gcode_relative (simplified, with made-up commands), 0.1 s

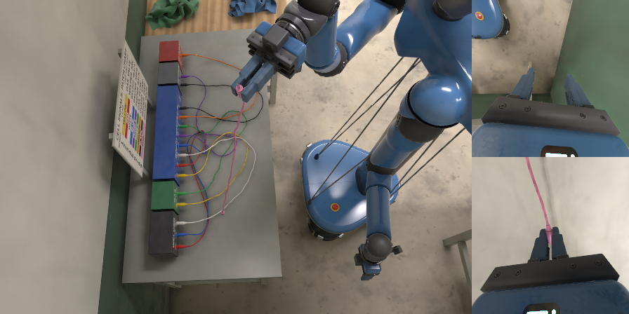R 541 307 1787, 66 74 -10, -75 66 0, 11. L 160 538 941, 0 20 -98, 1 98 20, 60. Base. Camera 532 662 2343, 4 -38 -92, -100 4 -6

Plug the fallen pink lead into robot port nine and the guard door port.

T1 G91 G1 X0.0 Y0.0 Z0.0 A0.0 B0.0 C0.0 S0.3
